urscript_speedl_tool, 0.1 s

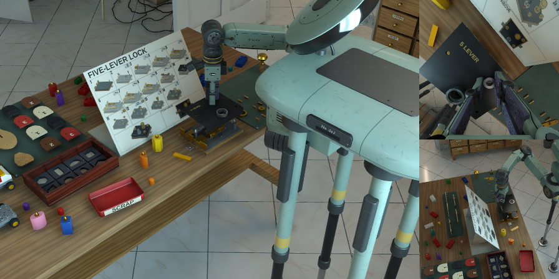R 7 1034 1523, 0 100 1, -2 -1 100, 22. Base. Camera 1960, 0 63 78, 100 0 0

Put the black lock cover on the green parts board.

speedl(in_tool([-0.097, 0.141, -0.008, 0.02, 0.00, 1.00]), a=5)
rq_move(230)
set_base([0.000, 0.000, 0.00])
